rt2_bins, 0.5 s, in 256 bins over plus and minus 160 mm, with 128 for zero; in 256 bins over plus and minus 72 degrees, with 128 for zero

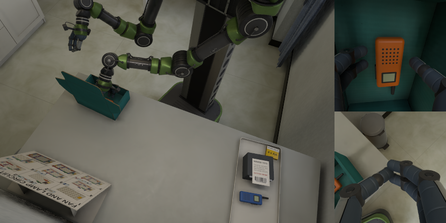R 490 -476 980, 53 -21 -82, -37 -93 0, 0, tips 0 -4 144, 12 4 146, -12 4 146. L 541 -219 818, 15 4 -99, 96 24 16, 62, tips 0 38 145, 12 -41 147, -12 -41 147. Base. Camera 878 427 1904, -40 -29 -87, -64 77 4

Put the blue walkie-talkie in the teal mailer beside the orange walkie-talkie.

0 128 128 129 128 128 128 255 128 128 128 128 128 128 128 128 128 116 139 185 125 128 135 74 128 143 128 128 117 127 128 116 128 128 128 128
